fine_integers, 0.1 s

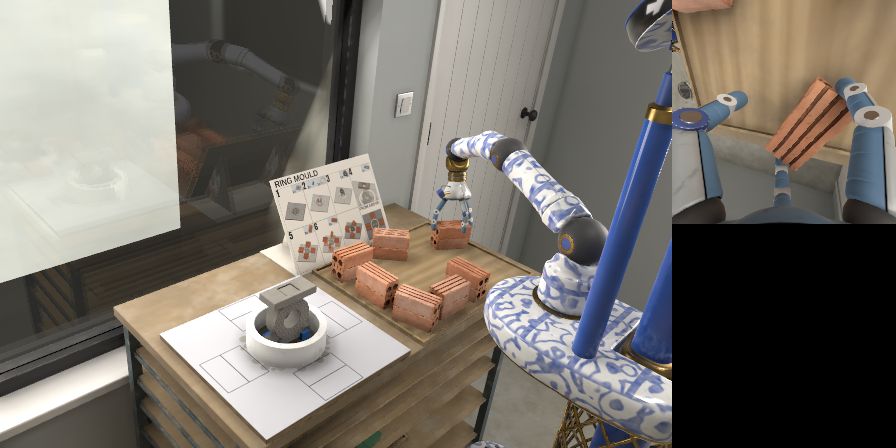R 553 -247 98, -29 16 -94, 82 -47 -34, 116, tips 0 -54 147, 65 32 149, -64 32 149. Base. Camera -385 1295 984, 62 -64 -46, -69 -72 7
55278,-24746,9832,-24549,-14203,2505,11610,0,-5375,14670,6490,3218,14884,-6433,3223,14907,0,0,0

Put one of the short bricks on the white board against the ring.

55239,-24669,11401,-24559,-14211,2490,10151,0,-5385,14667,4579,2851,15183,-4381,2860,15188,0,3,0
